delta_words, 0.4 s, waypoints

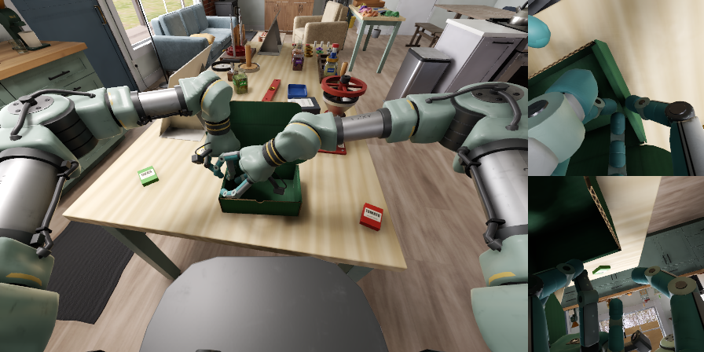R -101 387 339, -77 64 5, -53 -58 -61, 57, tips 0 -51 146, 25 15 147, -26 15 147. L -109 429 404, 3 99 -10, -100 3 -1, 11, tips 0 21 145, 8 -3 144, -10 -4 144. Base. Head 0 47. Camera 1297, 0 73 68, 100 0 0

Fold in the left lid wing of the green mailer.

R right 100 down 10 away 50 tipnear 5 cw 5 tipright 36 close 5t500516501i504502500m498504500 L left 46 up 52 near 4 tipaway 2 ccw 9 tipright 10 open 49t500514501i530480501m479486502 B500501500 E501500
